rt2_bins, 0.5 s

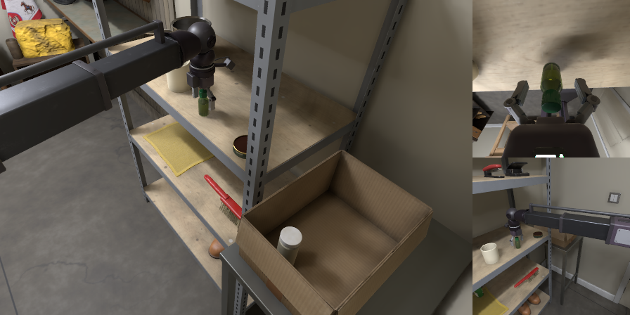R 504 715 187, 0 0 -100, 71 -70 0, 70. Camera 658 -52 711, -5 72 -69, 99 10 4

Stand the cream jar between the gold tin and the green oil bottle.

0 113 75 128 128 128 128 1
